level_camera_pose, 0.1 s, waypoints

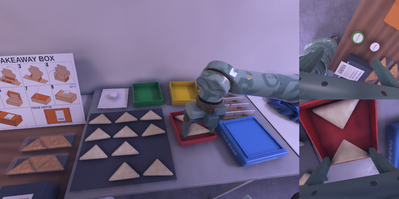R 170 412 250, 2 99 -10, 98 0 17, 87. L -463 315 -68, 1 100 -1, -35 1 94, 110. Base. Head -21 46. Camera 471, 0 71 70, 100 0 0
R542603313502599490598500517087 L384579233501600499465501594110 B500500500 E500500

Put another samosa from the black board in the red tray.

R543611311501599489598500517084 E501500
